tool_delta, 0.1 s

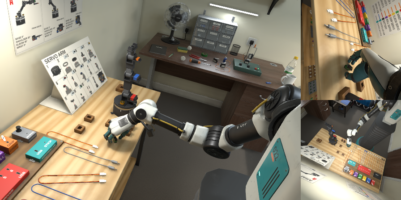R -36 736 758, -17 94 30, -87 0 -50, 34, tips 15 22 125, 23 70 126, 6 71 125, -10 40 66, -21 39 60. Base. Camera 758, 10 55 83, 99 -17 0

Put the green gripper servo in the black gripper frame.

R499500500500500500492t500508498i500496499m500496499r500500499l500500499 B500500500
